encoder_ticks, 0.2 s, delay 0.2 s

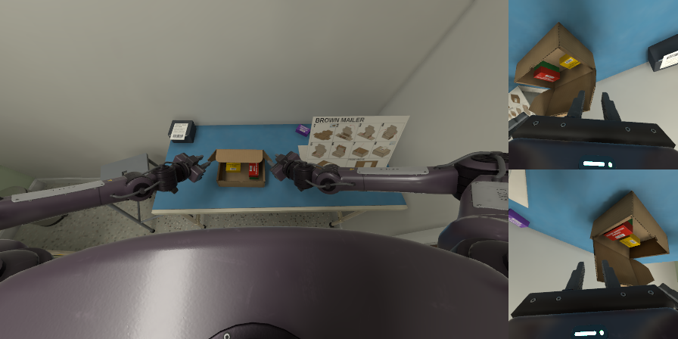R joints 62 53 -112 112 9 -38 61, 498 -93 185, 69 34 -64, -60 77 -23, 32. L joints 55 70 -104 112 7 -22 55, 498 201 187, 69 -35 -63, 60 77 23, 31. Torso joints 905. Base. Camera 120 -1 798, 48 -1 -88, -2 -100 0
2755,2647,779,3321,2147,1618,2737,32,2679,2842,870,3327,2123,1798,2675,31,905,0,0,2048

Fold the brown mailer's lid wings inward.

2752,2589,757,3241,2176,1648,2717,32,2680,2771,868,3225,2121,1865,2634,31,905,0,0,2048
